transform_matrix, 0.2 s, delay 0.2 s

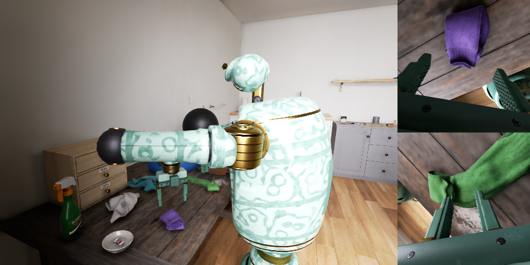R 428 -329 77, -26 35 -90, 74 -52 -42, 33. L 381 99 111, -1 -1 -100, -66 -75 1, 90. Base. Camera -47 774 539, 41 -89 -19, -91 -42 0
right matrix: 0.616 0.744 -0.259 0.428 0.778 -0.522 0.351 -0.329 0.126 -0.417 -0.900 0.077; gripper: 0.033
left matrix: 0.748 -0.664 -0.006 0.381 -0.664 -0.748 -0.010 0.099 0.003 0.011 -1.000 0.111; gripper: 0.090
base: 0.000 0.000 0.000

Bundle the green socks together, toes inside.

right matrix: 0.413 0.893 -0.179 0.455 0.905 -0.380 0.190 -0.331 0.102 -0.240 -0.965 0.077
left matrix: 0.748 -0.664 -0.005 0.381 -0.664 -0.747 -0.010 0.099 0.003 0.011 -1.000 0.111
